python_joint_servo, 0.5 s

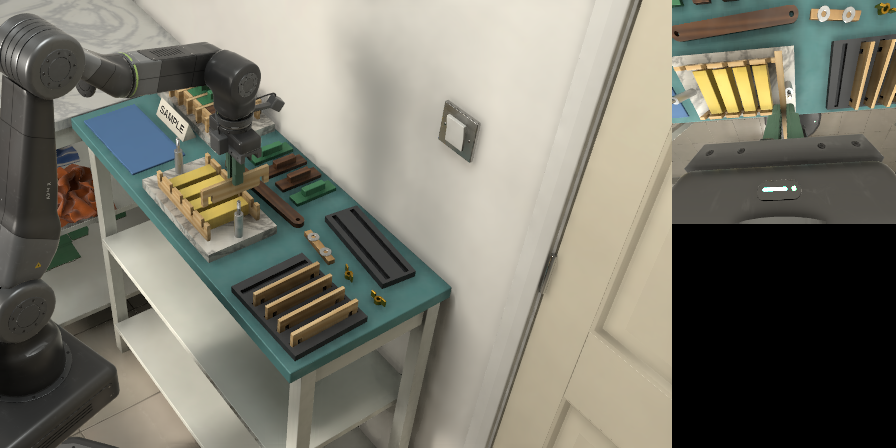R joints 4 25 81 -1 74 12, 521 -103 169, 0 -1 -100, -28 -96 1, 7. Torso joints 399. Base. Camera -471 -981 1234, 63 40 -66, 59 -80 7
arm.servo_j([0.077, 0.434, 1.420, -0.010, 1.289, 0.207])
arm.gripper.move(0.007)
torso.move(0.399)
base.move(0.000, 0.000, 0.000)

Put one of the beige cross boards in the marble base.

arm.servo_j([-0.150, 0.492, 1.376, -0.003, 1.275, 0.436])
arm.gripper.move(0.000)
